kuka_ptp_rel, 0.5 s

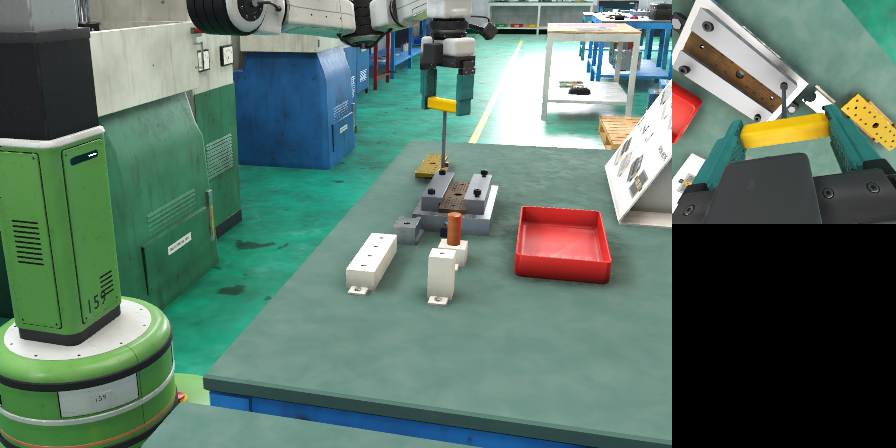R joints -71 81 77 113 -87 -105 88, 711 107 187, 0 0 -100, -78 62 0, 83. Torso joints 393. Base. Camera 911 -1238 398, -28 91 -31, 96 29 -1

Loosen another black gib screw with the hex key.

PTP_REL {A1 0.04, A2 -0.13, A3 -0.11, A4 -0.03, A5 -0.08, A6 -0.25, A7 45.29}
GRIP(73.5)
